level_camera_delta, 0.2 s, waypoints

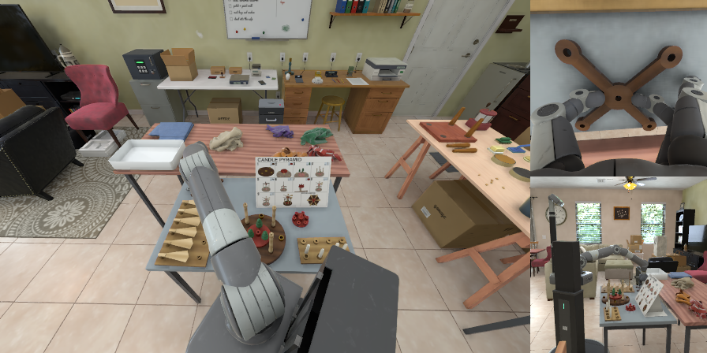R -352 857 780, -4 100 1, -99 -4 12, 41, tips 0 -34 158, 30 111 168, 0 31 159, -30 112 168. Base. Head -61 44. Camera 863, 0 70 72, 100 0 0

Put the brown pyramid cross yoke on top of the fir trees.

R501501500500500499486t500517493i500498502m500474488r500492504 B500500500
